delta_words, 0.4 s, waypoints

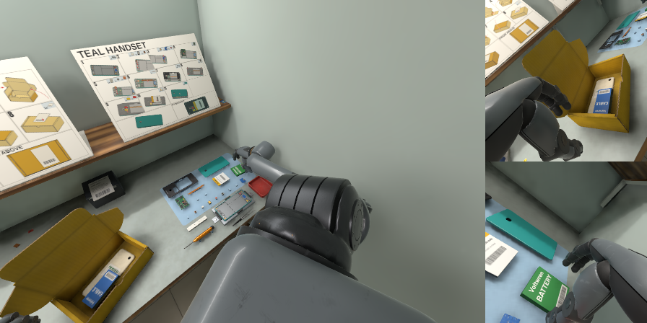R -6 642 644, -10 98 16, -55 -19 81, 76, tips 17 1 123, 28 93 125, 6 93 124, -13 40 66. L -465 544 1, -7 97 23, 28 24 -93, 52, tips 17 -12 124, 27 -81 125, 6 -81 125, -13 -40 66. Base. Head -64 44. Camera 1482, 0 70 72, 100 0 0

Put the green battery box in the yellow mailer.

R left 2 down 26 tipnear 8 cw 1 tipright 6 open 1t500500500i500500500m500500500r500500500 L right 0 open 1t500500500i500500500m500500500r500500500 B500500500 E501500
